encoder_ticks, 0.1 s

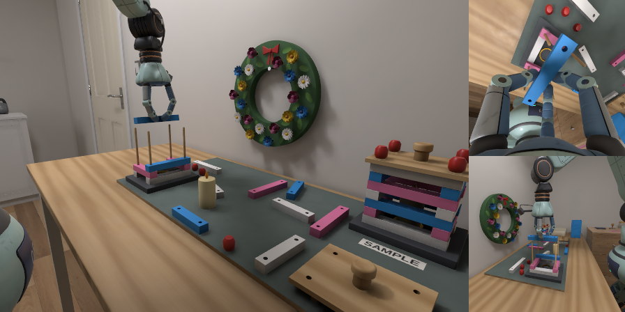R joints -26 17 104 -11 54 121, 413 181 199, 1 -10 -100, 3 -99 10, 21, tips 0 -24 147, 14 10 145, -12 10 145. Torso joints 268. Base. Camera 53 -525 283, 67 70 -25, 73 -69 1
1748,2245,3234,1922,2657,3429,21,0,-24,147,14,10,145,-12,10,145,268,0,0,2048

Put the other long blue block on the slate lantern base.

1767,2229,3273,2012,2592,3362,7,0,-17,144,11,6,143,-9,5,144,268,0,0,2048
